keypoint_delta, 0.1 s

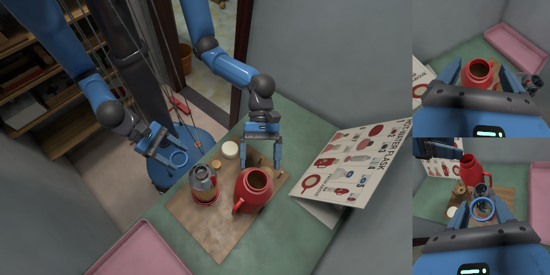R -118 556 258, 75 58 -33, -40 0 -92, 57. L 122 554 226, -5 53 -85, -100 0 6, 86. Base. Camera 867, -5 86 50, 100 6 0

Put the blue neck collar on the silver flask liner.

R512499495496501491504501509 L499511494 B500500500
